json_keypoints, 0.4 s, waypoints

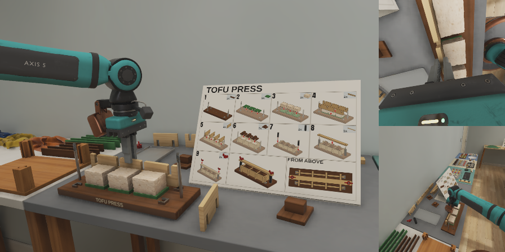R 578 -173 946, 0 3 -100, -98 -21 -1, 9. Base. Camera 126 -773 1185, 75 63 -22, 63 -77 -7
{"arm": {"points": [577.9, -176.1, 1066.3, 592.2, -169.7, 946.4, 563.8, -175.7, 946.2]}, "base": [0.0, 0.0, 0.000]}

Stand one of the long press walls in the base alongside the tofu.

{"arm": {"points": [579.5, -179.3, 1058.2, 589.2, -173.8, 938.3, 569.6, -177.9, 938.2]}, "base": [0.0, -0.1, 0.000]}
